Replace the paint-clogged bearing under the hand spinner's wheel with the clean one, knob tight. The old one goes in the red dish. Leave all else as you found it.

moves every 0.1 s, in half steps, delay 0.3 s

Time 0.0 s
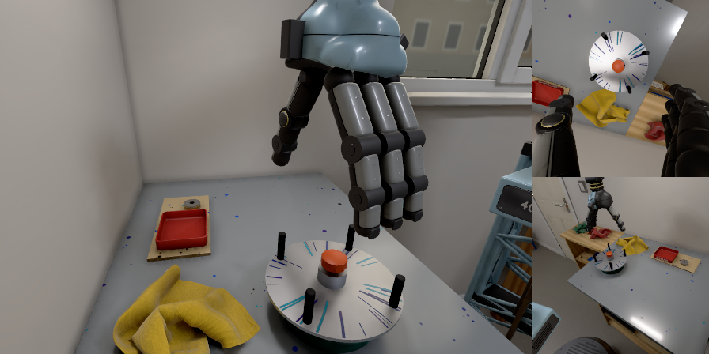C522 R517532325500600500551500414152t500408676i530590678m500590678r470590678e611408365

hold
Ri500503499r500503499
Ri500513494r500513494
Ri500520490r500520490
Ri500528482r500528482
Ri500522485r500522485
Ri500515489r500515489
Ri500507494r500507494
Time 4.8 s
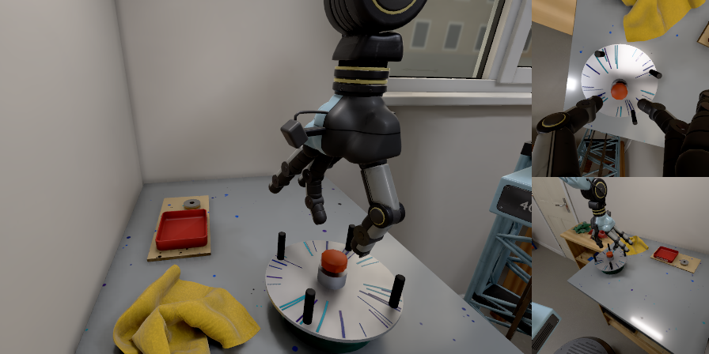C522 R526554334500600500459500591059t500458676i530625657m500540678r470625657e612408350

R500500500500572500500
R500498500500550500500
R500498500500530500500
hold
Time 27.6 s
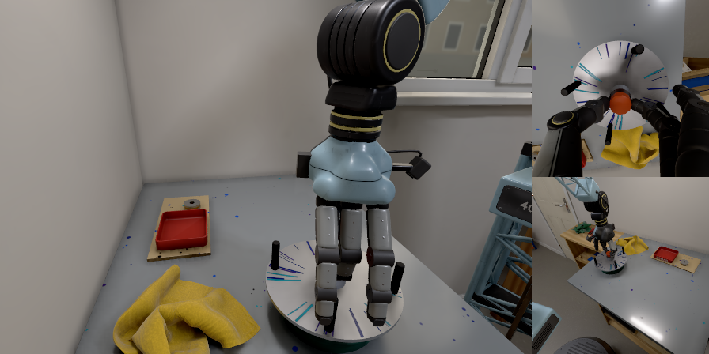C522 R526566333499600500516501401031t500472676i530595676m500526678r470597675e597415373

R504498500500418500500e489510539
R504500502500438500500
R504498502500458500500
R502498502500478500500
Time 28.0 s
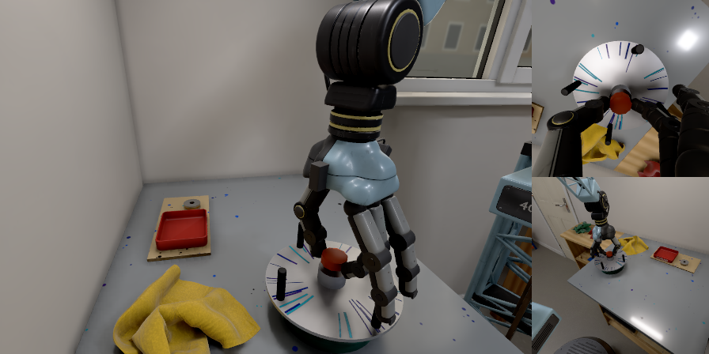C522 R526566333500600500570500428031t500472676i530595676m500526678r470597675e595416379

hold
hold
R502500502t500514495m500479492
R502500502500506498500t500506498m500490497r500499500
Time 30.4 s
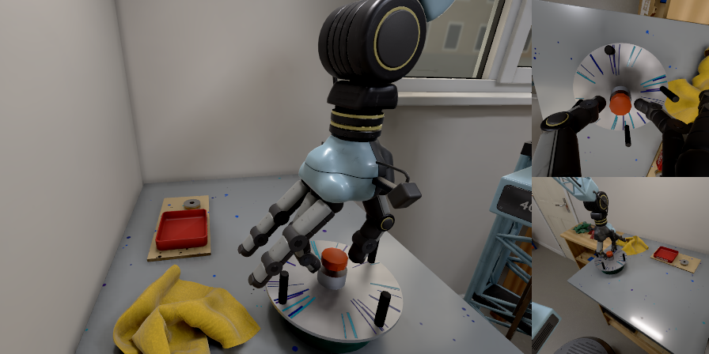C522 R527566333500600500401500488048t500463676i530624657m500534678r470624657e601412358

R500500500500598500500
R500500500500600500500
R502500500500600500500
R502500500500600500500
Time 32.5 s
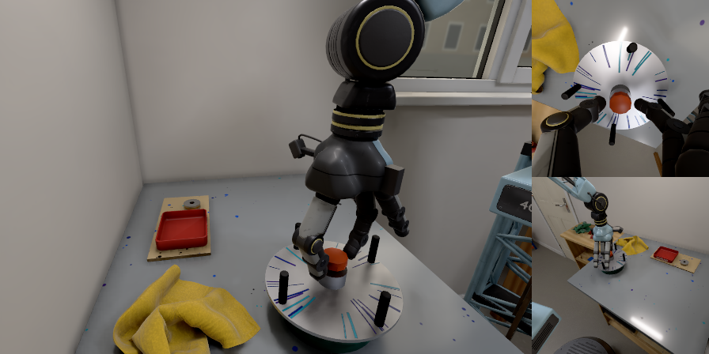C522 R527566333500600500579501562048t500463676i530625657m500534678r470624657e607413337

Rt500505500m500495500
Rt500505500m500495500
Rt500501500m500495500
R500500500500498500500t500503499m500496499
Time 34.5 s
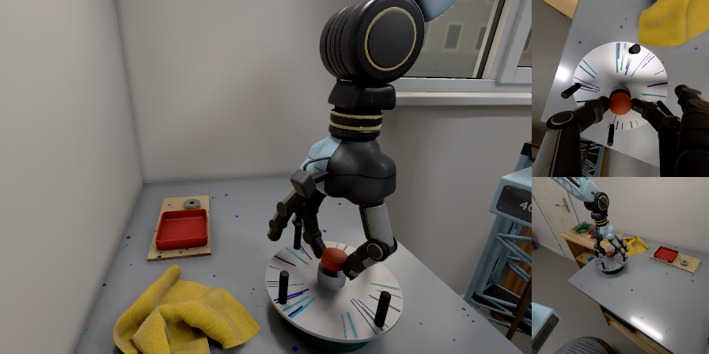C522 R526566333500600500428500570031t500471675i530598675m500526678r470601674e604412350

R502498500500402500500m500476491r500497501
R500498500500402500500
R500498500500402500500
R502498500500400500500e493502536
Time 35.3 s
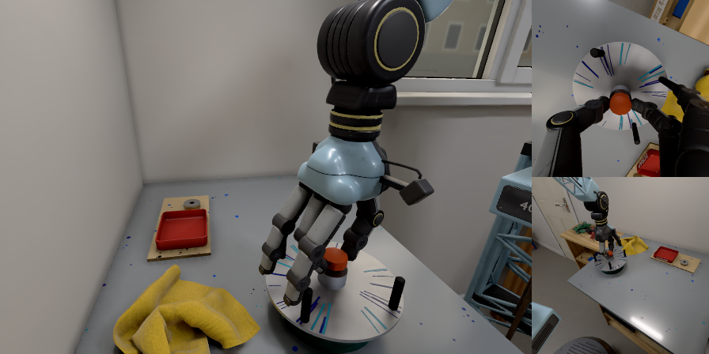C522 R526566333500600500419500442031t500472675i530595676m500526678r470596676e601412361

R502498500500398500500
R502498500500398500500
R502498500500398500500
R502498500500398500500e487508543
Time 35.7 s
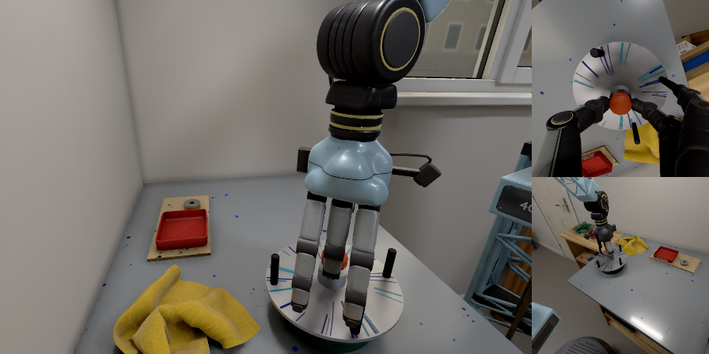C522 R526566333500600500486500401031t500472675i530595676m500526678r470596676e599414369

R502498500500398500500
R502498500500402500500
R502498500500412500500
R502498500500426500500
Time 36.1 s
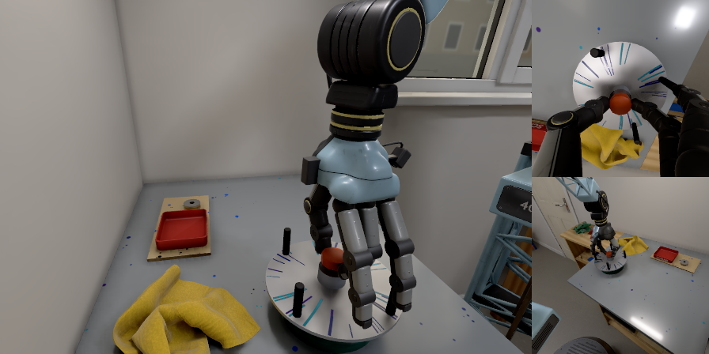C522 R526566333500600500547500412031t500471675i530595676m500526678r470596676e597415375

R502498500500448500500
R502498500500470500500
R500498500500488500500
hold
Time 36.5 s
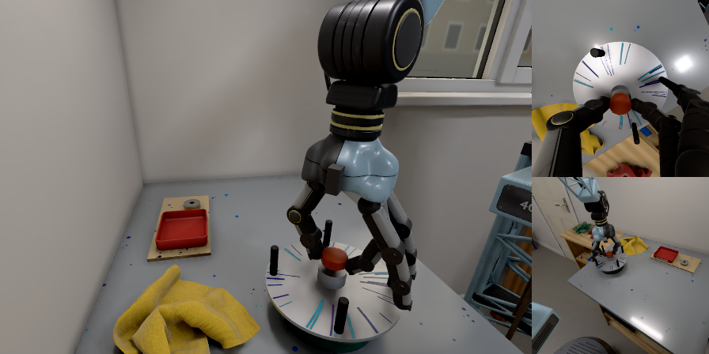C522 R526566333500600500588500453031t500471675i530595676m500526678r470596676e594417382

hold
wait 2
R502498502
hold
hold
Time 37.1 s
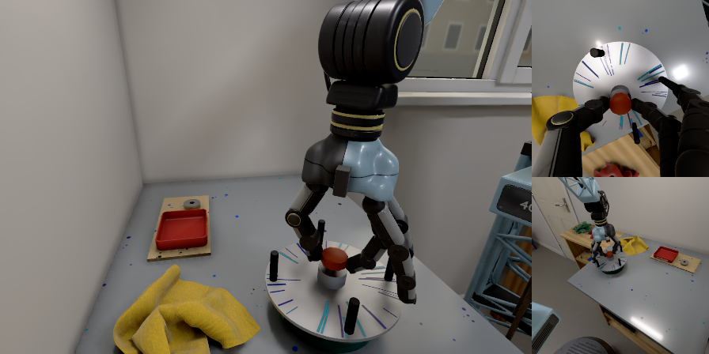C522 R526566333499600500592501460031t500471675i530595676m500526678r470596676e594417384

Rt500509498m500484495
R502498500500502498500t500502499m500496499
R500498500500510498500t500499500m500501500
R500498502500520500500
R502498502500538500500
R502500500500558500500t500499500m500500499
R500500498500580500500t500496500i500504498m500504500r500504498
R500500500500596500500t500492500i500513493m500507500r500514492
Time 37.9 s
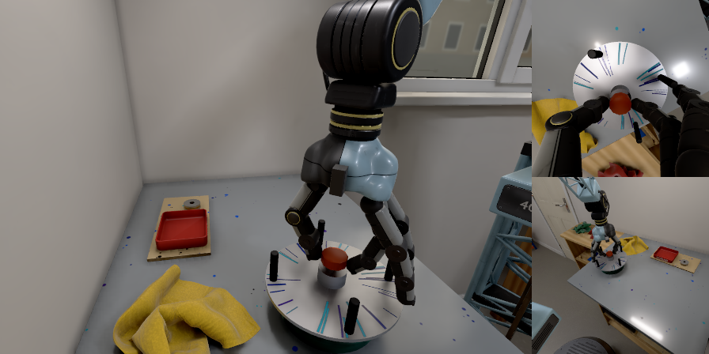C522 R526566333500600500589500454035t500470676i530594676m500528678r470596676e594417383

R500498500500602500500i500517491r500520489
R500498500500604500500t500497500i500521488r500520488
R500500500500602500500i500514491m500501500r500515489
R500500500500600500500i500512491
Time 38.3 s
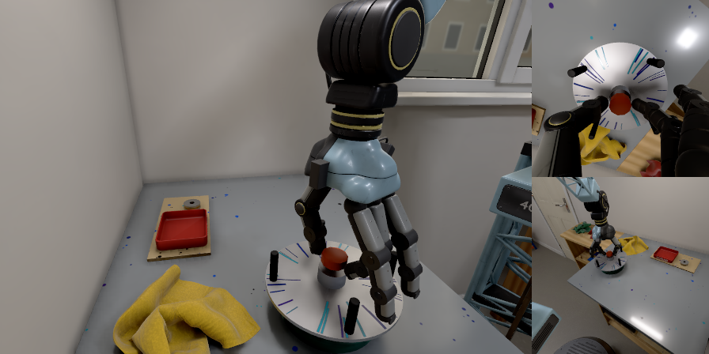C522 R527566333500600500546500411045t500465676i530602672m500533678r470603672e597414375

R500500500500598500500i500507494r500505496
R502498500500598500500r500503497e510496475
R502500500500598500500r500505496
R500500502500598500500r500503497
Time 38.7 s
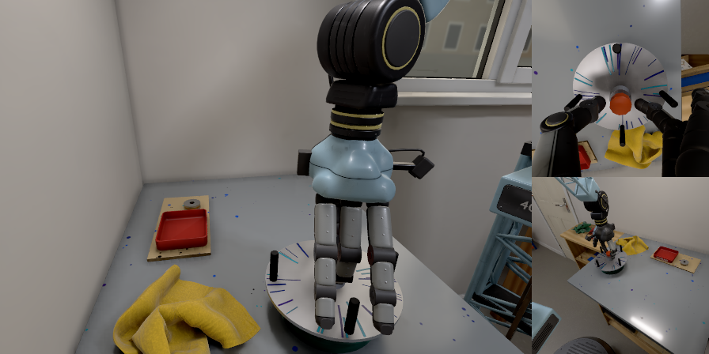C522 R526566333500600500476500403049t500463676i530621660m500535678r470619662e599413367

R500500500500598500500i500501499r500503497
R500498498500598500500
R500498500500598500500r500501499
R500500500500598500500
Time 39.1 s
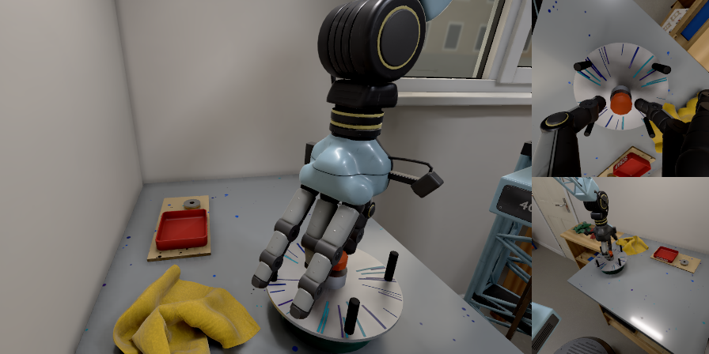C522 R526566333500600500419500441049t500463676i530624658m500535678r470623658e601412362

R500500500500598500500
R500500500500598500500
R500500500500598500500
R502500500500598500500
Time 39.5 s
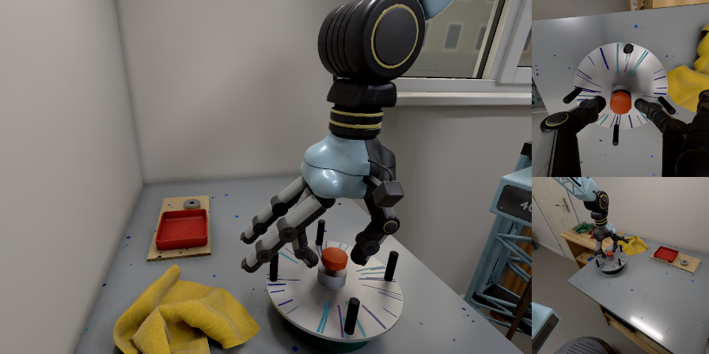C522 R526566333501600500400501498049t500463676i530625657m500535678r470625657e602412357

R502500500500598500500
R500500500500598500500
R500500500500598500500
R500500500500598500500e506500478
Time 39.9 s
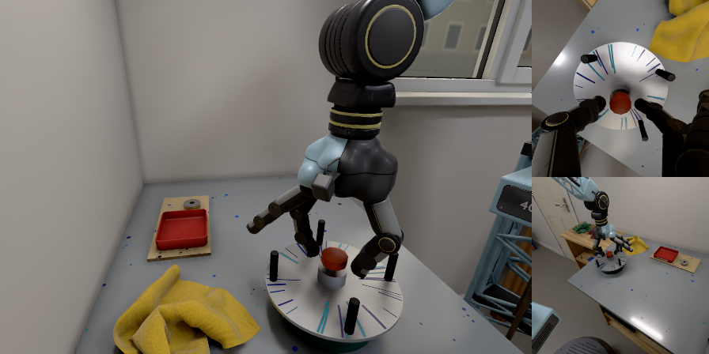C522 R527566333501600500422501563049t500463676i530625657m500535678r470625657e604412351

R500500500500598500500
R500500500500598500500
R500500498500598500500
R500498500500590500500
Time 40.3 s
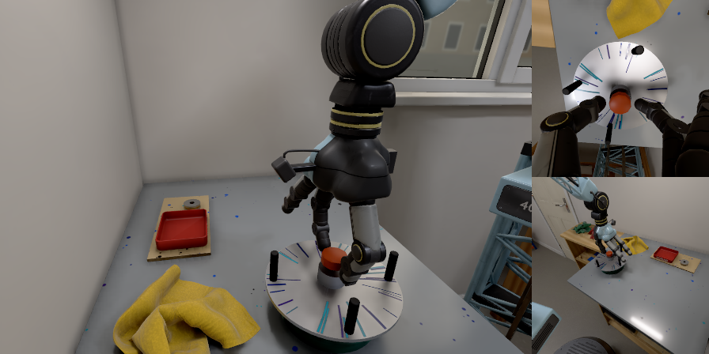C522 R527566333500600500490500600049t500463676i530625657m500535678r470625657e605412345

R500500502500578500500
R500500502500556500500
R500500500500536498500
R500500500500518498500
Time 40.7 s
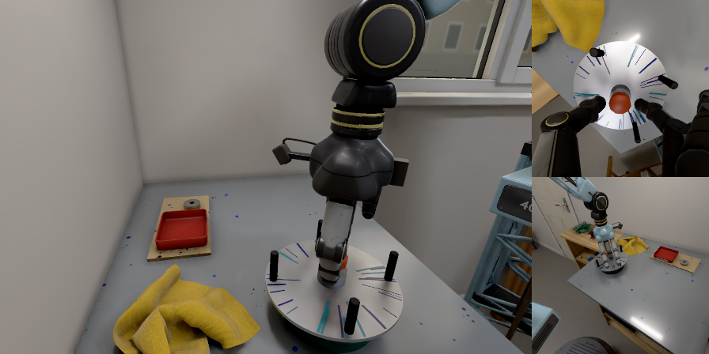C522 R527566333500600500548501588049t500463676i530625657m500535678r470625657e607412341

hold
hold
hold
hold
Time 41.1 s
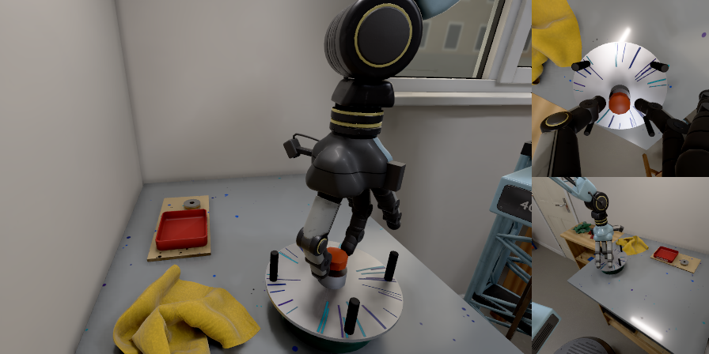C522 R527566333500600500572500570049t500463676i530625657m500535678r470625657e607413338

hold
hold
R500502500
hold
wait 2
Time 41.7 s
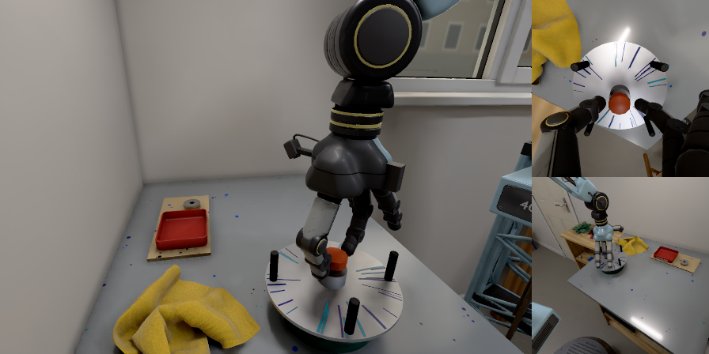C522 R527566333500600500572500570049t500463676i530625657m500535678r470625657e607413338

R500498498t500503500m500497500
R500496498500498500500t500505500m500495500
R500496498t500505500m500495500
Rt500505500m500495500
Rt500505500m500495500
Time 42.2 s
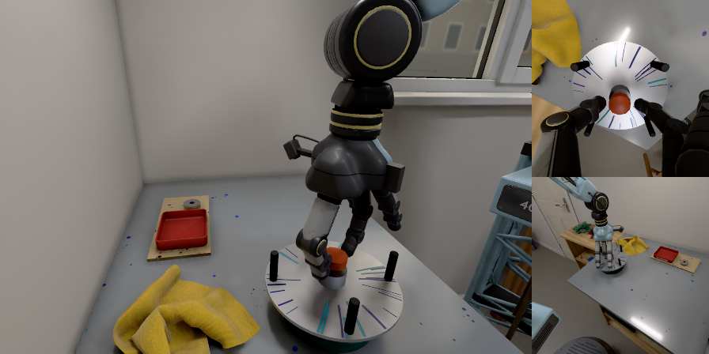C522 R527566333500600500571500570045t500465676i530625657m500533678r470625657e607413338

Rt500505500m500495500
Rt500501500m500499500
R500500500500498500500t500505498i500498502m500491497r500498502
R500500500500494500500t500511496i500493506m500483494r500493506
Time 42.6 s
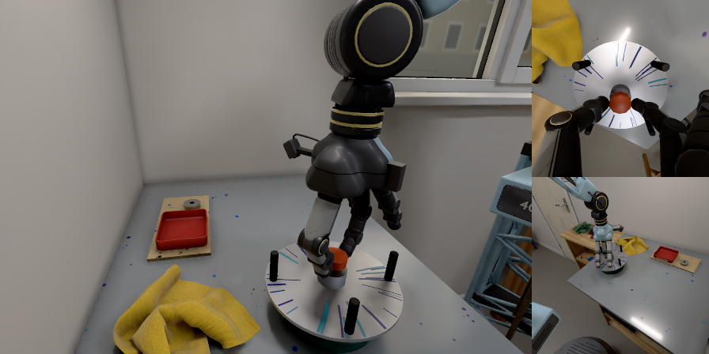C522 R527565333500600500571500570035t500470676i530625657m500528679r470625657e607413338

R500500500500486502500t500516495m500476491r500493506
R500500500500464502500i500492506r500492506
R500498502500442500500i500492506r500492506
R498498502502422500500i500492506r500492506
R498498500500410500500i500492505m500477492r500492505
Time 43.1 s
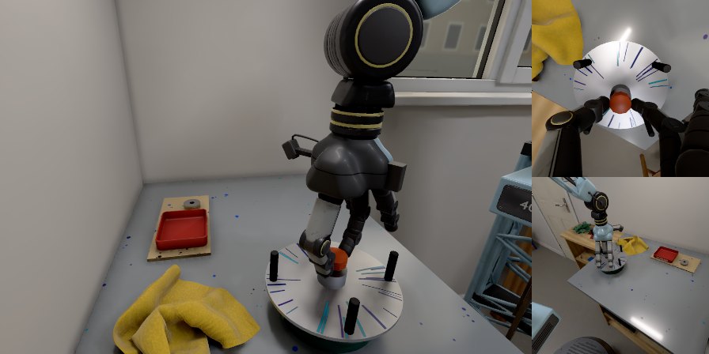C522 R527566333500600500566500575032t500471675i530619662m500526678r470619662e607412339

R500498500500402500500i500492505r500492505
R498498500500402500500i500492505r500492505e495498536
R500498500500402502500i500492505r500492505
R498498500500402502500i500492504r500492505
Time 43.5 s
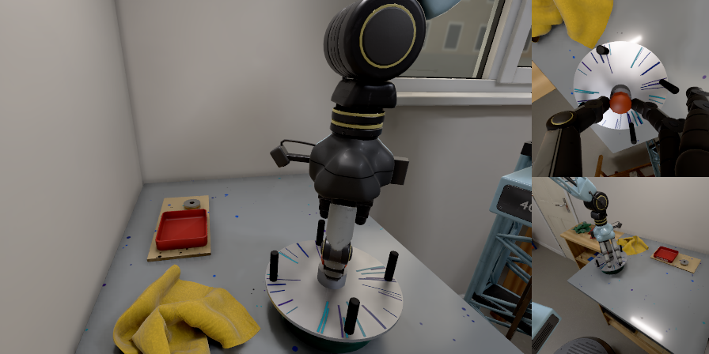C522 R527566333500600500515500599032t500472675i530609669m500527678r470609669e606412344

R498498498500402500500
R498498498500402500500
R500498498500402500500i500496502
R500498498500402500500
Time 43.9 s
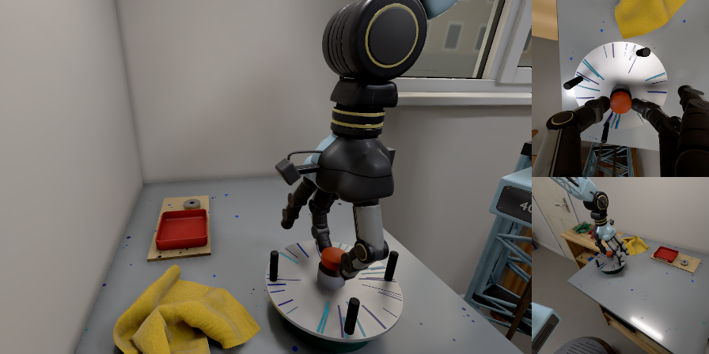C522 R527566333500600500455500589032t500472675i530601674m500527678r470601674e605412349

R500498498500402500500
R500498498500402500500
R500498498500400500500
R500498496500400500500e489500533
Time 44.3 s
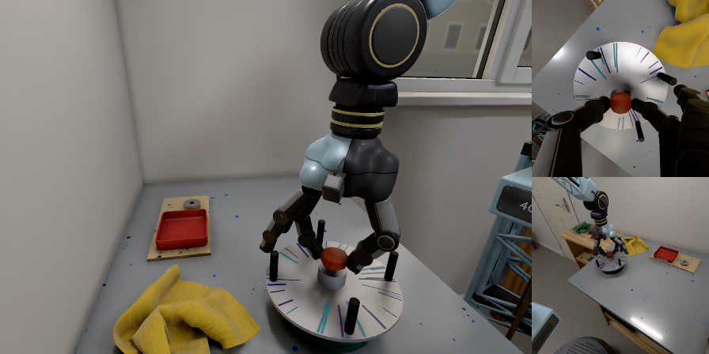C522 R527566333500600500408500540032t500472675i530596676m500527678r470598675e604412354

R500498496500402500500
R502498498500402500500
R502498496500402500500
R502498498500402500500
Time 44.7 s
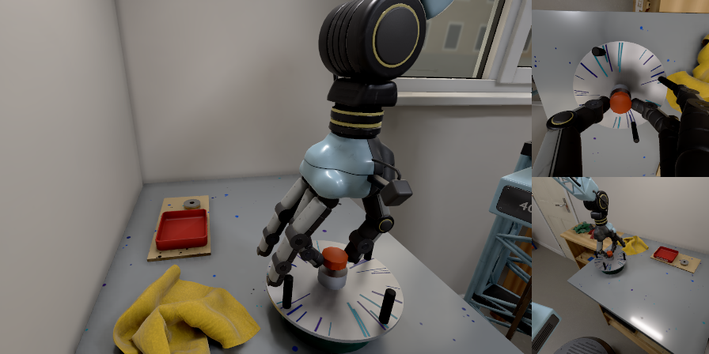C522 R526565333500600500404500472032t500472675i530596676m500527678r470598675e602412359

R502498498500402500500
R504498498500400500500
R504498498500398498500
R504498498500398498500
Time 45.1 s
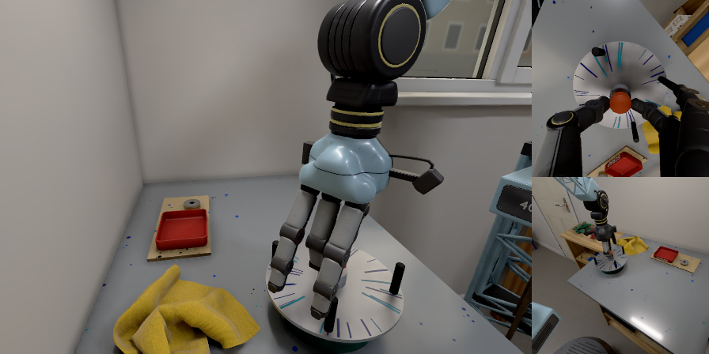C522 R526565333500600500452500412032t500472675i530596676m500527678r470598675e600413367

R504498500500398500500e489510541
R504498500500398500500
R504498500500396500500
R504498500502398500500
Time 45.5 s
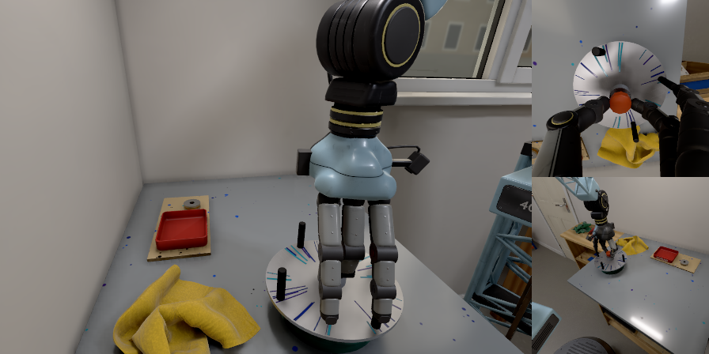C522 R526565333500600500512500401032t500471676i530595676m500526678r470598675e598414371

R504498502502408500500
R502498502500420498500
R502500502500442498500
R502502502500464500500
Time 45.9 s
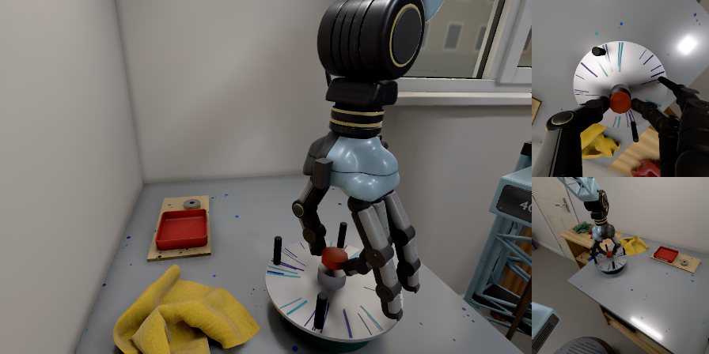C522 R526565333499600500575500434032t500471676i530595676m500526678r470598675e596416380

R502498500500482500500
R502494502
R502494502
R502496500
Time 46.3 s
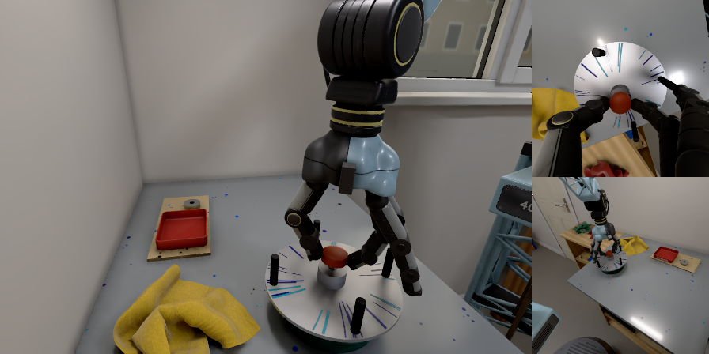C522 R526565333499600500597501474032t500471676i530595676m500526678r470598675e594417385

hold
hold
R502480500
R504460502
